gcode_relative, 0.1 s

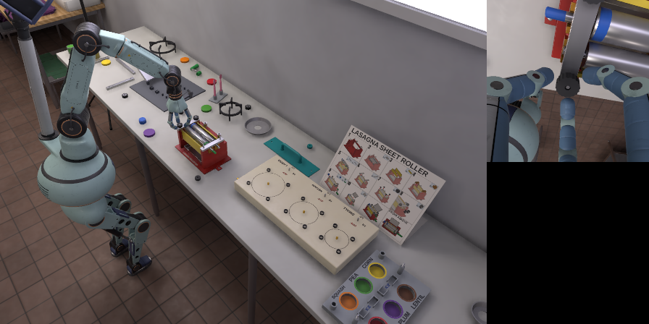R 347 -236 151, 0 0 -100, -38 -93 0, 36, tips 0 -26 147, 23 13 147, -23 13 147. Base. Camera -436 -1447 1250, 51 51 -69, 71 -70 0

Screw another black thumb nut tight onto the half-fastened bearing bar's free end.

G91 G1 X0.0 Y0.0 Z0.0 A0.0 B0.0 C11.8 S36.2
